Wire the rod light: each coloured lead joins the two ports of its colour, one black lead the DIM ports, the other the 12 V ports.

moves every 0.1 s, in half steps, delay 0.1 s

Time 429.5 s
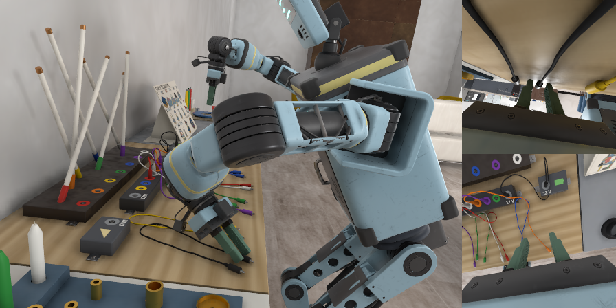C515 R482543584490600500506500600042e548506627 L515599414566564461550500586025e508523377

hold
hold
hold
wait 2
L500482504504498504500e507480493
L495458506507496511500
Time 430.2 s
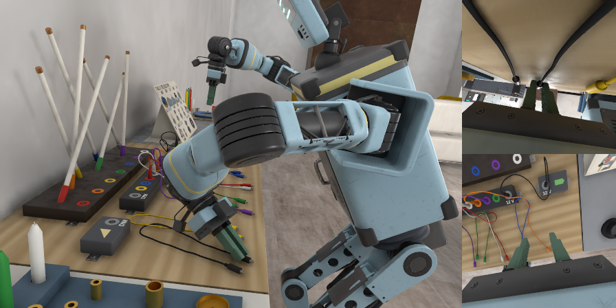C515 R482543584490600500506500600042e548506627 L514599414566564461550500586012e508523377

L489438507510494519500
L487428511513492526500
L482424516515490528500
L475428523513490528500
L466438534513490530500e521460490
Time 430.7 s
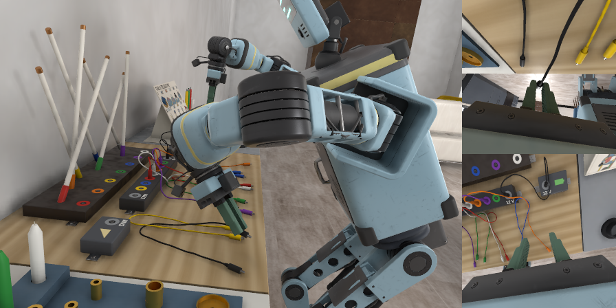C515 R482543584490600500506500600042e548506627 L511583416554579473545500589012e517512369

L457448545515490530500
L450462555515490532500
L445474562513490532500
L443486564512490534500
L443490564512490534500
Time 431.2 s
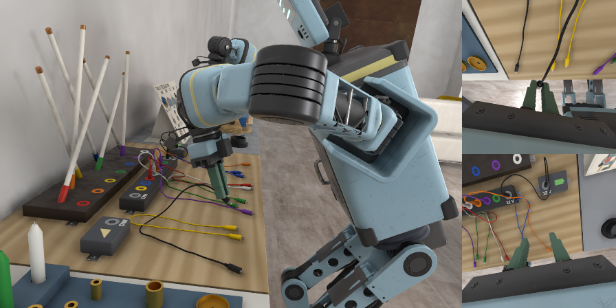C515 R482543584490599500506500600042e548506627 L500570430531594488536500593012e518504369

L443492564512490534500e481482528
L441492564510490535500
L441492564510490535500
L441494564510490535500
L435496559510490535500
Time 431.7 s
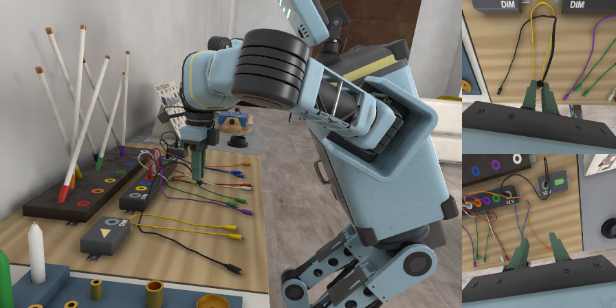C515 R482543584490600500506500600042e548506627 L484568447500600499527501596012e512500377

L432498553510490535500e480488536
L426502546508488535500
L423506542506488537500
L422512535506490537500
L418516527506490537500
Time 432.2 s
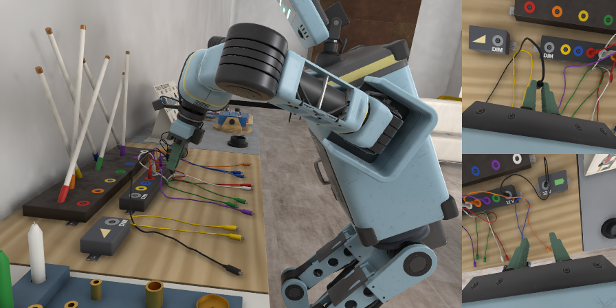C515 R482543584490600500506500600042e548506627 L465567462467594506517500599012e506498387

L421522523504490535500e476518536
L427528520502492532500e476522538
L440540515501492528500e476532534
L457552509502494520500e479540526
L475554503501496512500e484538518
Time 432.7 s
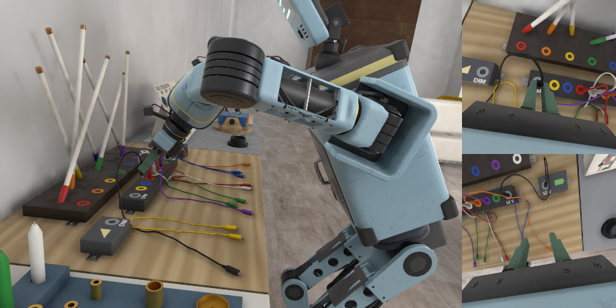C515 R482543584490600500506500600042e548506627 L445574469440580505508500600012e499504397

L490548499e489532509
L498530498e496516504
L500512498
hold
hold
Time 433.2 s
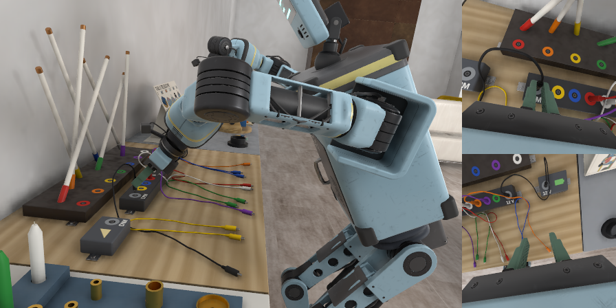C515 R482543584490600500506500600042e548506627 L441584469436577504507500600012e497511400

hold
L500510498500500502500
L500518498500500504500
L500524498
L500524498
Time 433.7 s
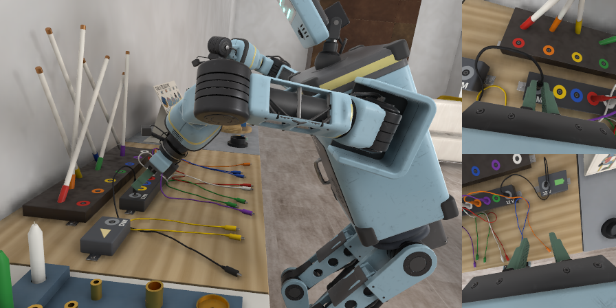C515 R482543584490600500506500600042e548506627 L441586469435576504507500600012e497512400

L500530498500500500500
L500536498
L500534498
L500524498
L500512498
